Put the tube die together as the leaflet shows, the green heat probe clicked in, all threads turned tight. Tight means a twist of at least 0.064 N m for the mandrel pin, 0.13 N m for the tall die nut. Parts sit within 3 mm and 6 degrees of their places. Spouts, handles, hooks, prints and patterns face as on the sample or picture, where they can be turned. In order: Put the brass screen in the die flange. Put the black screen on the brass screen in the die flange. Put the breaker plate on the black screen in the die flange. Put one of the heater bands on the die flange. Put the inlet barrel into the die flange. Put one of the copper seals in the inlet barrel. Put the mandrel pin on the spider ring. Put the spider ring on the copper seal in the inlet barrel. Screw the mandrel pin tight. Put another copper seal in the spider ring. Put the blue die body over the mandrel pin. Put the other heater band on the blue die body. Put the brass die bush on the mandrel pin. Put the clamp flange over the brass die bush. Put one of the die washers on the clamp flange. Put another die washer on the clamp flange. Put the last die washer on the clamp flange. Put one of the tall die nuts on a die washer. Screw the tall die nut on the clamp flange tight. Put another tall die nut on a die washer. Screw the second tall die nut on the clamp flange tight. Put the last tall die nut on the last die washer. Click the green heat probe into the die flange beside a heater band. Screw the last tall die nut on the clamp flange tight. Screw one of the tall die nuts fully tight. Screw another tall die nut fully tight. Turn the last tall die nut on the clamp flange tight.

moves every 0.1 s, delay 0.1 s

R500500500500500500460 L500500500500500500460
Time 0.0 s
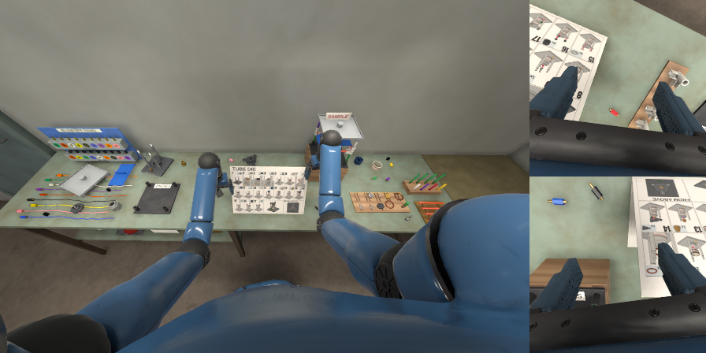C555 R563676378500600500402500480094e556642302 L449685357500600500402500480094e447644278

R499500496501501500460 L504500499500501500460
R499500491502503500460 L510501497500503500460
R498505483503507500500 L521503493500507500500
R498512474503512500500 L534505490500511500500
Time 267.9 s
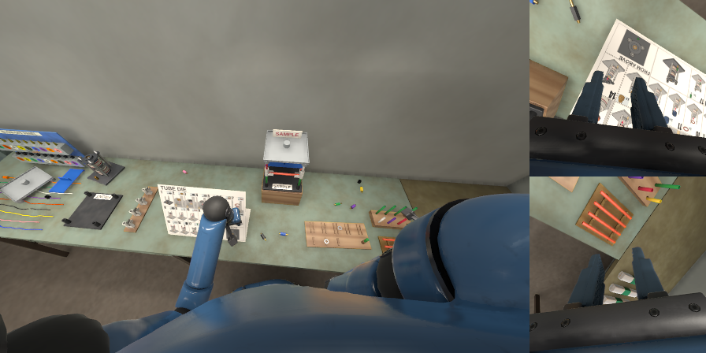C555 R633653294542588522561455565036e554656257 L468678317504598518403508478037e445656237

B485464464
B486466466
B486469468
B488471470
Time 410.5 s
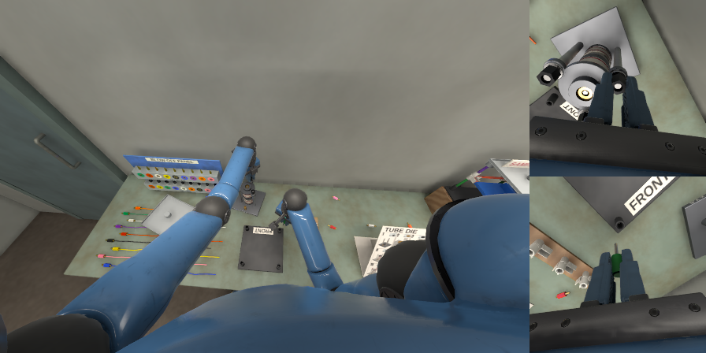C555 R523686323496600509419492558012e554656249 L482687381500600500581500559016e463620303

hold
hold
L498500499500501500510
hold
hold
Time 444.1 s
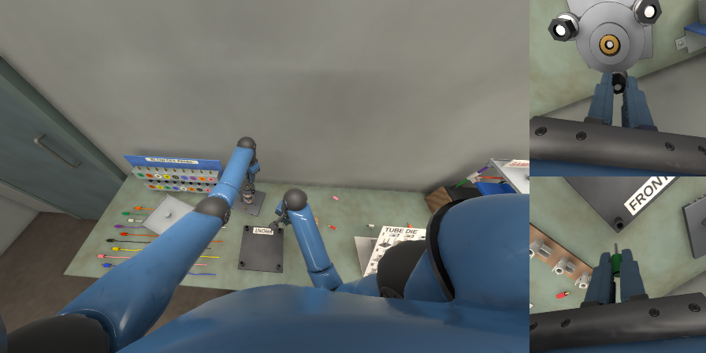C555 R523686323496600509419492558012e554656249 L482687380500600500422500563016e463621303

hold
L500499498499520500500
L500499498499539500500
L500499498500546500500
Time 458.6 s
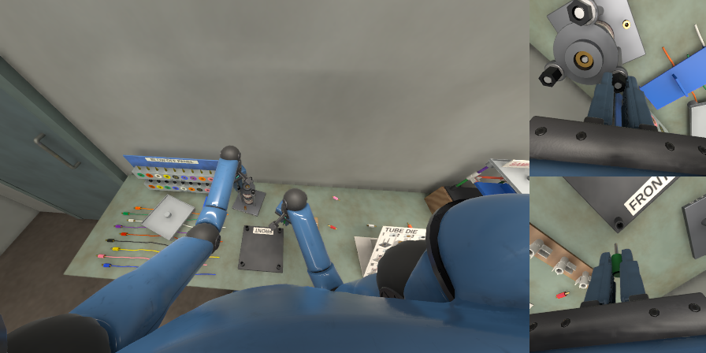C555 R523686323496600509419492558012e554656249 L467687367500600500414500449016e455637288

L500500497499559500500
L500499497499559500500
L499499497500559500500
L499499497500559501500
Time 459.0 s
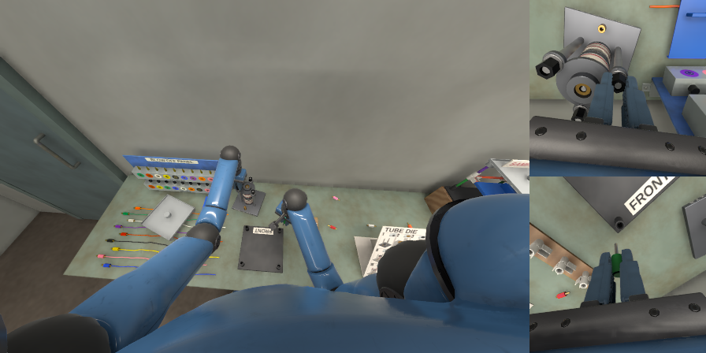C555 R523687323496600508419492558012e554656249 L467687367500600500406500535016e455636288

L499499497500559501500
L499499497499559501500
L498499497500559501500
L498499498500559501500
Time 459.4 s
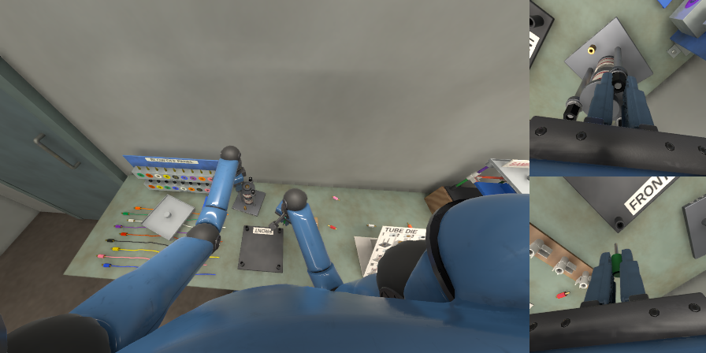C555 R523686323496600509419492558012e554656249 L467687367500600500467500595016e455637288

L498499498500556501500
L498499498500535501500
L498499498500512501500
hold
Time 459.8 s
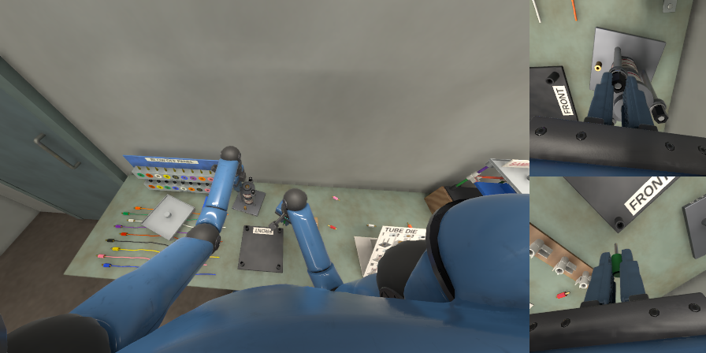C555 R523686323496600509419492558012e554656249 L467687367500600500530500595016e455637288

hold
L498499499500520500500
L498499499500539500500
L498499499500546501500
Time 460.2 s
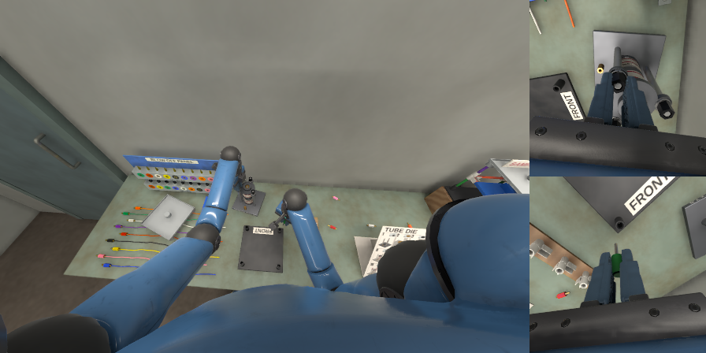C555 R523686323496600509419492558012e554656249 L467687367500600500549500587016e455637288

L498499499500544501500
L498499499500527500500
L498499499500510500500
hold
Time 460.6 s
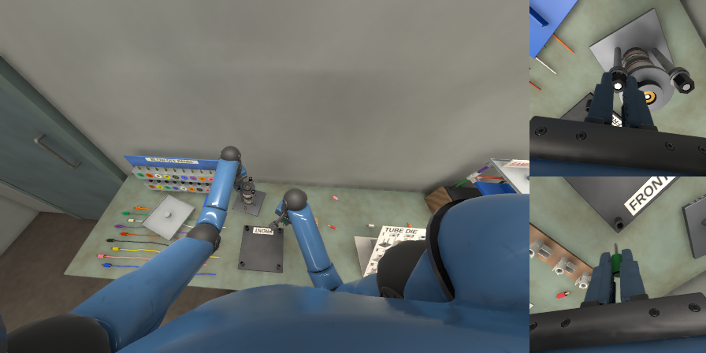C555 R523686323496600509419492558012e554656249 L467687367500600500585500553016e455637288

hold
L498499499500515500500
L498499499500529500500
L499499500500535500500
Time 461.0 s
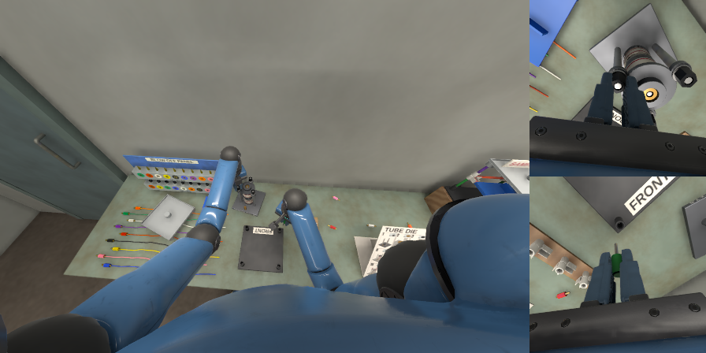C555 R523686323496600509419492558012e554656249 L467687367500600500592500539016e455637288

L499499500500533500500
L499499500500521500500
hold
hold
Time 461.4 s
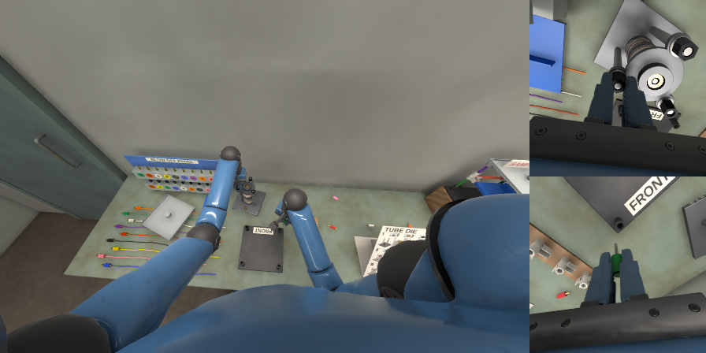C555 R523686323496600509419492558012e554656249 L467687367500600500600500502016e455637288

hold
L499499500500500500510
hold
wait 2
L500499499500488500500
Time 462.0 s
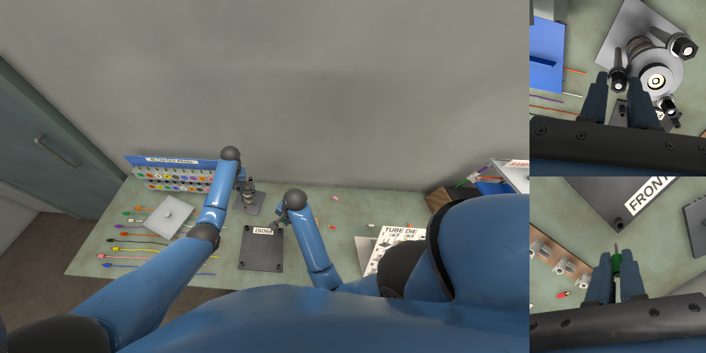C555 R523686324496600509419492558012e554656249 L467687367500600500600500502026e455637288

L501500499500468500500
L501500500500454500500
L500500500500449500500
L500499500500448500500
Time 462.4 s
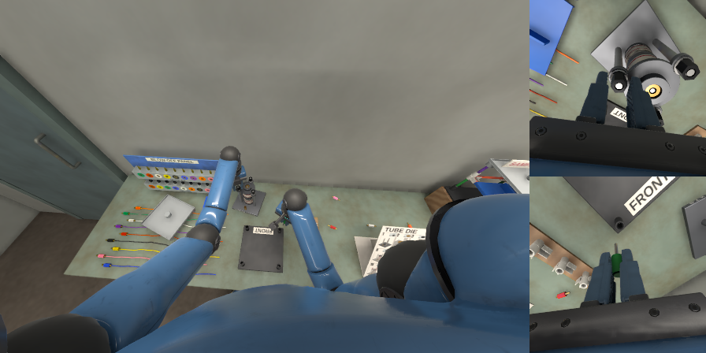C555 R523686324496600509419492558012e554656249 L467687367500600500591500543026e455637288

L500500500500448500500
L500500500500449500500
L500500499500449500500
L500499499500448500500
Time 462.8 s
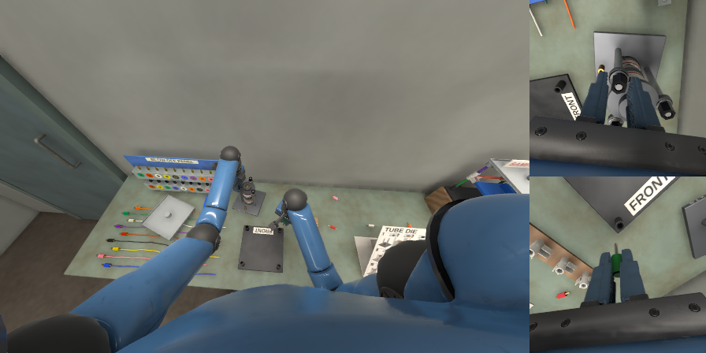C555 R523686324496600509419492558012e554656249 L467687367500600500534500594026e455637288

L500499500499448500500
L500499500499449500500
L500500500500449500500
L500500500500448500500
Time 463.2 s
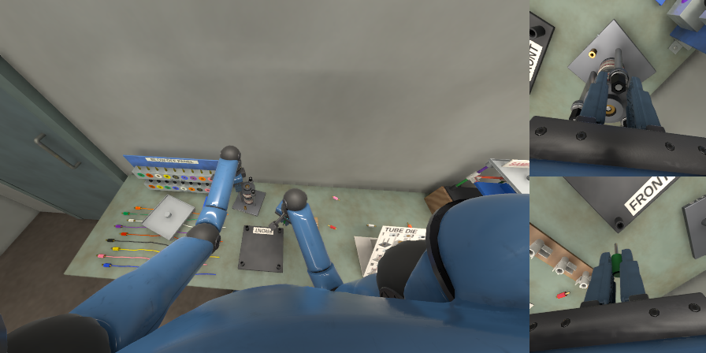C555 R523686324496600509419492558012e554656249 L467687367500600500457500590026e455637289

L500500500500449500500
L500500500500449500500
L500500499500448500500
L500500499500460500500
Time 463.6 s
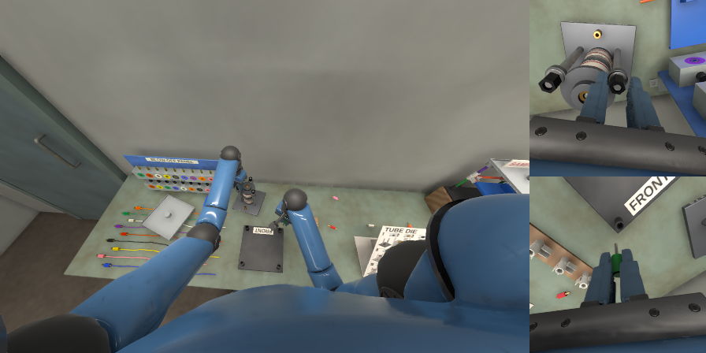C555 R523686324496600509419492558012e554656249 L467687367500600500406500534026e455637289

L500500500500481500500
hold
L500499500
L500499500500500500480
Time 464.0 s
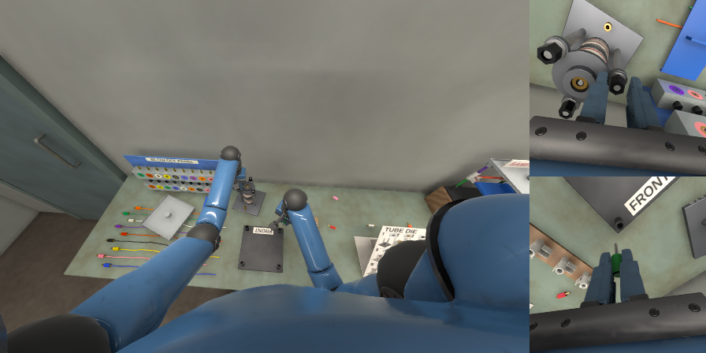C555 R523686323496600509419492558012e554656249 L467687367500600500400500498026e455637288

hold
hold
hold
hold
hold
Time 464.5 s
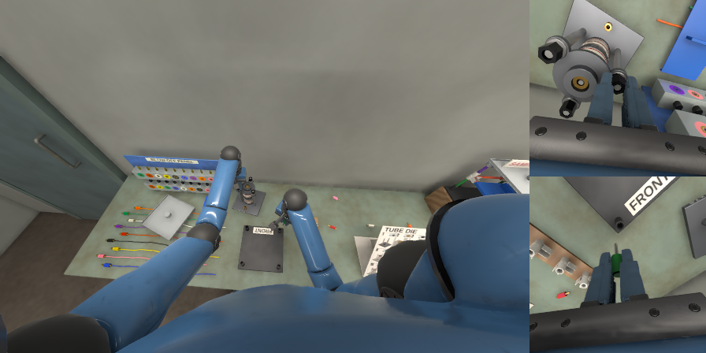C555 R523686324496600509419492558012e554656249 L467687367500600500400500497017e455637289

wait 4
L499500499
hold
hold
L498499499500520500500
L498499499500539500500
L499499499500546500500
L499499499500544500500
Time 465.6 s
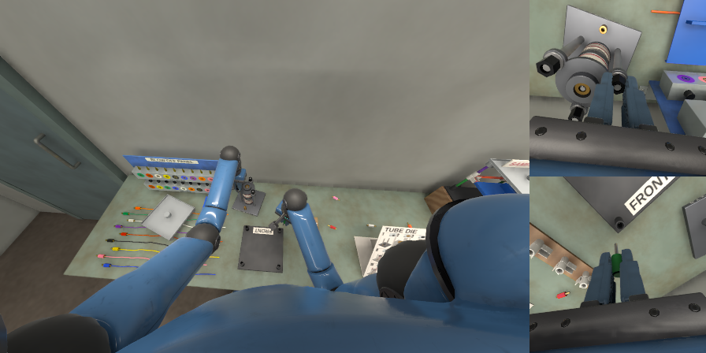C555 R523686323496600509419492558012e554656249 L467687367500600500403500526016e455637288

L499499499500528500500
hold
hold
hold
